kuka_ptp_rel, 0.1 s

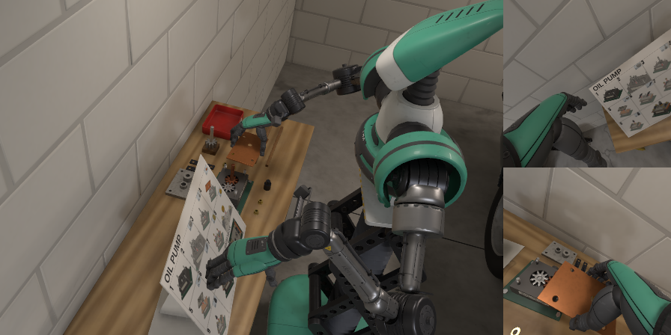R joints 20 55 -39 134 22 -84 73, 404 -174 141, 5 13 -99, 97 -25 1, 83, tips 16 -1 125, 21 97 126, 4 97 125, -12 97 122, -28 93 108. L joints 2 57 41 118 66 -101 4, 373 465 342, 0 0 -100, -100 0 0, 96, tips 15 12 123, 21 -106 124, 4 -106 125, -13 -107 122, -28 -104 102. Torso joints 369. Base. Camera 390 1023 1132, 0 -74 -67, -99 -9 11

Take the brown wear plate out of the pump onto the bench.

R: PTP_REL {A1 -4.35, A2 4.46, A3 1.21, A4 0.42, A5 -0.98, A6 4.62, A7 3.11}
R: GRIP(68.6)
L: PTP_REL {A1 0.18, A2 0.21, A3 -0.03, A4 -0.02, A5 0.15, A6 -0.10, A7 0.14}
SET_torso({t1 -1.3})
